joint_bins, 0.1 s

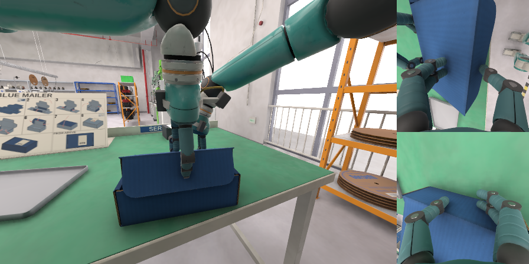R joints 105 34 -105 55 137 -57 105, 601 -29 54, -3 40 -91, 19 -90 -40, 52, tips 0 -35 146, 12 33 147, -12 34 146. L joints 100 32 -73 103 74 -90 95, 456 -24 121, 27 1 -96, -96 -6 -27, 60, tips 0 39 146, 12 -37 146, -12 -37 146. Torso joints 460. Base. Head -9 14. Camera 199 -15 236, 96 -15 -24, -16 -99 0

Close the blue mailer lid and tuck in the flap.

128 128 128 127 128 128 128 106 128 128 128 128 128 128 128 128 128 130 128 129 122 135 128 123 115 128 129 128 128 128 128 128 128 128 128 128 128 128 128 128
